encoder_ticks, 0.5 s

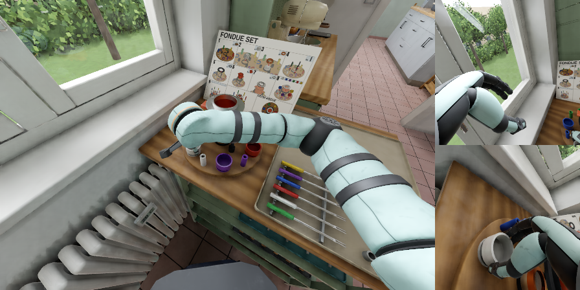R joints 90 30 -64 105 83 -117 108, 521 26 49, 5 -15 -99, 96 26 1, 44, tips 13 10 104, 18 68 105, 4 65 105. L joints 134 90 -46 109 141 -124 127, 396 226 486, 36 -42 -83, -92 -33 -23, 45, tips 12 -10 104, 20 -67 105, 6 -68 105. Torso joints 164. Base. Head -6 36. Camera 199 -8 423, 64 -9 -76, -11 -99 3
3072,2390,1318,3244,2997,717,3277,44,13,10,104,18,68,105,4,65,105,3572,3068,1529,3291,3653,634,3489,45,12,-10,104,20,-67,105,6,-68,105,164,0,0,2048,1976,2461

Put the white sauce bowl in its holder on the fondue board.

3090,2395,1325,3245,3023,705,3282,63,12,2,104,18,77,105,4,76,105,3572,3069,1529,3291,3654,633,3489,45,12,-10,104,20,-67,105,6,-68,105,164,0,0,2048,1976,2462
